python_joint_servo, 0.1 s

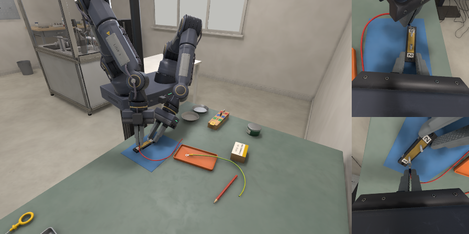R joints 10 27 -5 114 -64 29 81, 454 -355 51, 24 -24 -94, 67 74 -1, 4. L joints -37 71 -1 83 73 23 61, 436 -278 20, 3 -74 -67, -100 -4 0, 24. Torso joints 538. Camera 934 -650 489, -60 61 -51, 70 71 2
right.servo_j([0.177, 0.477, -0.087, 1.998, -1.114, 0.504, 1.405])
right.gripper.move(0.004)
left.servo_j([-0.645, 1.242, -0.016, 1.447, 1.276, 0.394, 1.058])
left.gripper.move(0.024)
torso.move(0.538)

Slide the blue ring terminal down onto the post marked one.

right.servo_j([0.177, 0.485, -0.094, 1.998, -1.124, 0.496, 1.415])
right.gripper.move(0.000)
left.gripper.move(0.000)
